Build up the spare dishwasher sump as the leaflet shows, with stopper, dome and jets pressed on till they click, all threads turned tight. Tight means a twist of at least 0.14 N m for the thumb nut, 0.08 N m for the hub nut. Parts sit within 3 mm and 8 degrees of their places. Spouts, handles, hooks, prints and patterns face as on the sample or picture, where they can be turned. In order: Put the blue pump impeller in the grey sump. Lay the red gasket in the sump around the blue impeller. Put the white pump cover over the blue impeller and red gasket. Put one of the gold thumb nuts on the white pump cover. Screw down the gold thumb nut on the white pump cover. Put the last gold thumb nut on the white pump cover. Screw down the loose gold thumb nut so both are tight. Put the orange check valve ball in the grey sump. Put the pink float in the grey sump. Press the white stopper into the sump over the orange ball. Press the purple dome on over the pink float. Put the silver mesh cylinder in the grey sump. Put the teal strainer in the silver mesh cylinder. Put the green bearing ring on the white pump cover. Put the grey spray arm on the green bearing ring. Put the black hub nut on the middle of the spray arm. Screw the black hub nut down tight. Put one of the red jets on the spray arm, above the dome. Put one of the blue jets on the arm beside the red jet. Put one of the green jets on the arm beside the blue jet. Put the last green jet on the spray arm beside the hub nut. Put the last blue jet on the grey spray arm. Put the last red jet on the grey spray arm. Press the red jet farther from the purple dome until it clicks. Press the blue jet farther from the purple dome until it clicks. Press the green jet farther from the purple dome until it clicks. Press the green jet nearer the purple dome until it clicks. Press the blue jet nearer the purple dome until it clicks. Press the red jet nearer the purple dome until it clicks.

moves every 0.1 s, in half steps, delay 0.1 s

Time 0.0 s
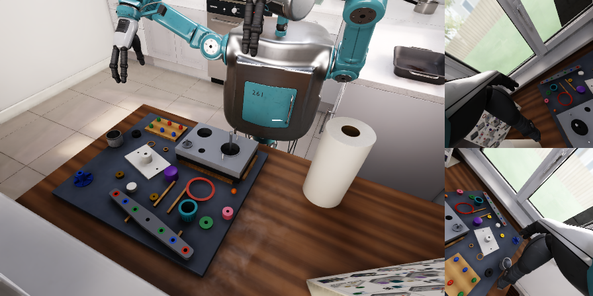C544 R434594427500600500472500404096t515488623i521606624m504606625e429572517 L518553385500600500528500596096t515512623i521394624m504394625e587542419

hold
R500502500 L500502500
Re498496502 Le506492496
Re496490504 L500502498e511484493
Re494484504 Le515476493
R500502500e494484504 Le515474493
Re494482504 Le515474493
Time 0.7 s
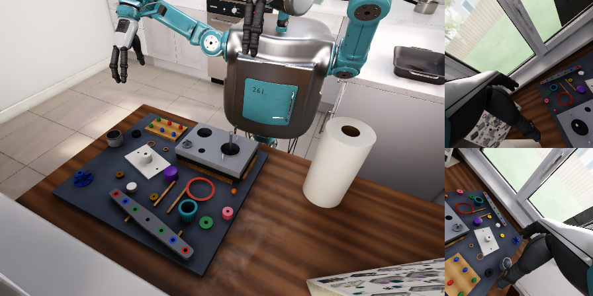C544 R434594427500600500472500404096t515488623i521606624m504606625e429569518 L518553385500600500528500596096t515512623i521394624m504394625e590538418

Re494482504 L500500500e515474493
R500500500e494482504 Le513476493
Re496486504 Le510480495
R500498500 L500500500
hold
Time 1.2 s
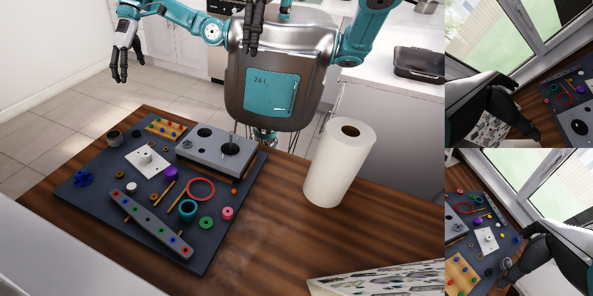C544 R434594427500600500472500404096t515488623i521606624m504606625e427566519 L518553385500600500528500596096t515512623i521394624m504394625e593532417

R500500500
hold
hold
hold
hold
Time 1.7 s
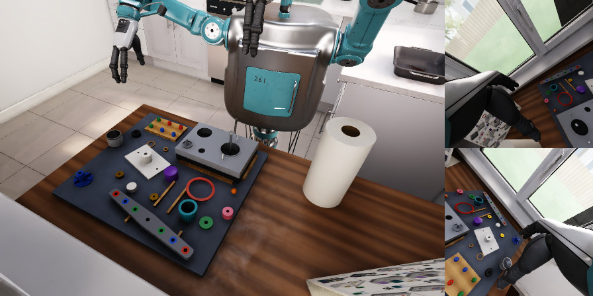C544 R434594427500600500472500404096t515488623i521606624m504606625e427566519 L518553385500600500528500596096t515512623i521394624m504394625e593532417

B498495506
B492484521
B486471537
B482463546
R496500502 B483466542
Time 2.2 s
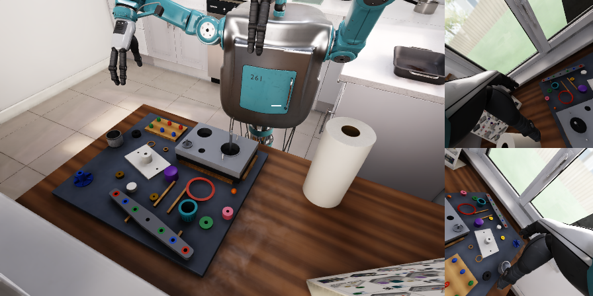C544 R433594424500600500479500402096t515488623i521606624m504606625e421565516 L520553388500600500521500598096t515512623i521394624m504394625e592532424

B489478528
hold
hold
hold
hold
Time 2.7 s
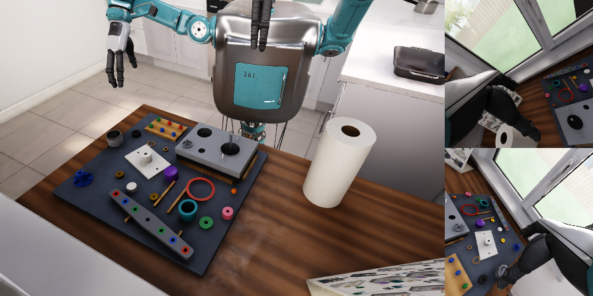C544 R432594421500600500486500401096t515488623i521606624m504606625e412565512 L521553391500600500514500599096t515512623i521394624m504394625e590532434

hold
hold
hold
hold
Ri501500500
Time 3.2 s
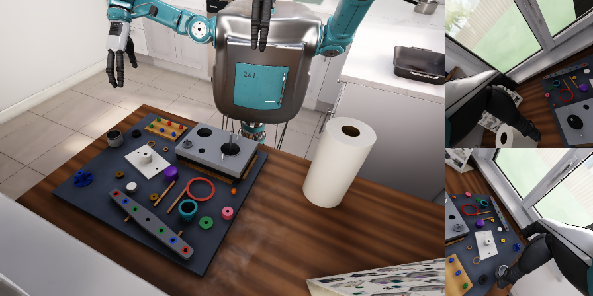C544 R432594421500600500486500401096t515488623i521606624m504606625e412565512 L521553392500600500514500599096t515512623i521394624m504394625e590532434

Rm501500500
Ri502500500m502500500
Rm502500500
hold
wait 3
R500518496500496500500t500504501i500493501m500496500 L518506503
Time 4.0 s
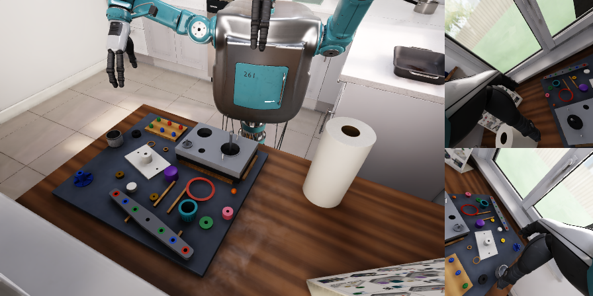C544 R432594421500600500486500401096t515488623i523605624m506606625e412565512 L521553392500600500514500599096t515512623i521394624m504394625e590532434

R497540492500492500500t500509501i500487501m500490500 L541514507500502500500
R497566486500488500500t500511501i501486501m500488500 L569522510500504500500
R497586482500484500500t500513500i501489500m500488500 L587526513500506500500
R496598478500482500500t500512500i500489500m500488500 L599530514500506500500e612514499
R494602478500482502500t500512500i500489500m500488500 L602532516502506500500e613520507
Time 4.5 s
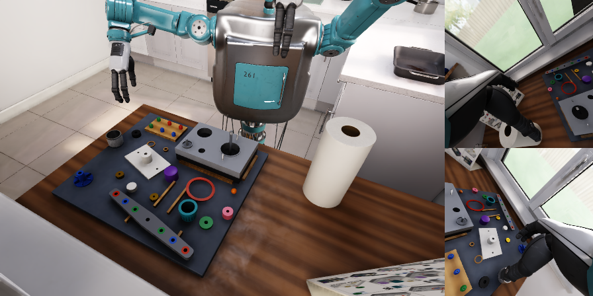C544 R431612417501600500498500400069t515504624i524586626m506590625e409576510 L539559394500600499518501598096t515512623i521394624m504394625e612534432

R494602480500482502500t500513500i500489500m500488500 L604532518502506500500e609528509
R492600477500482500500t500511500i500488500m500488500 L604532516502506500500e605536513
R481588467500488500500t500510500i500493500m500488500 L604534516502506498500e602540520
R468570456t500509500i500494500m500495500 L602534516502506498500e598546526
R451542440498502500500t500503500m500495500 L602532516500506498500e593550533
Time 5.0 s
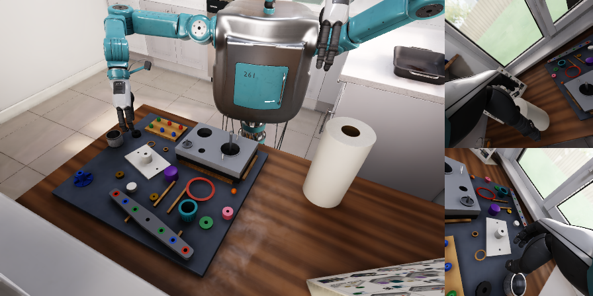C544 R426636410500600500510500401036t515521625i524572626m506572625e407588504 L566568398500600500523500597096t515512623i521394624m504394625e640544436

R438522427498506500500t500503500 L604532516500506500500
R431510421500508502500t500503499i500497499m500497499 L604532516502506500500
R431508419500510502500t501512497i499493498m500494498 L602532516502506498500
R433506419500510502500t500501500i500499500m500499500 L598532516502506498500
R433506419500510502500t500506499i500498500m500497500 L589532515500506500500
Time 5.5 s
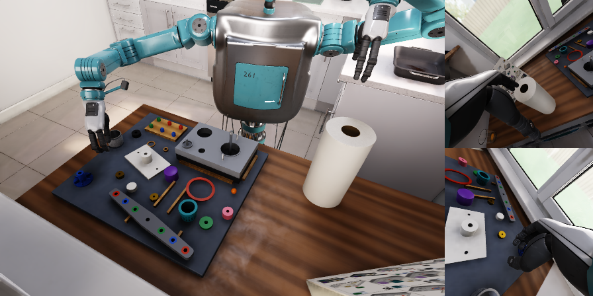C544 R409641390501600500503500400022t516529623i523565624m506567624e411609483 L593577402500600500529500596096t515512623i521394624m504394625e662561447

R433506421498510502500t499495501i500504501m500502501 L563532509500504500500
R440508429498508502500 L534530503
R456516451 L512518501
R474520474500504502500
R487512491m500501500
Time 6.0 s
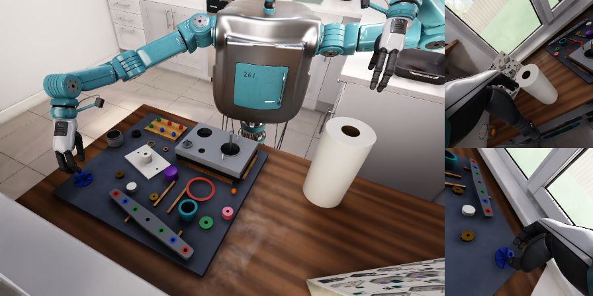C544 R397645375501600501498501400029t515525624i523569625m506568625e419610464 L602582403500600500531500595096t515512623i521394624m504394625e668570453

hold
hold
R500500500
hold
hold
